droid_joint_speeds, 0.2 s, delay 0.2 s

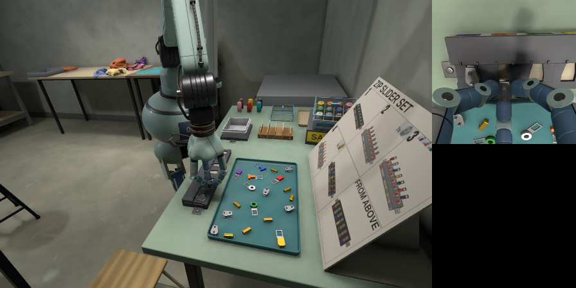R joints 20 37 107 5 29 -122, 438 -163 47, 0 0 -100, -15 99 0, 14, tips 0 -15 146, 14 8 147, -13 7 146. Torso joints 288. Base. Camera 878 -403 433, -75 46 -48, 56 82 -8

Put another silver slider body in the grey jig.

[0.01, 0.04, 0.00, 0.01, -0.04, -0.02, 1.00, 0.000, 0.000, 0.000, 0.000, 0.000, 0.000, 0.000, 0.000, 0.000, 0.000, 0.000, 0.000, 0.00]
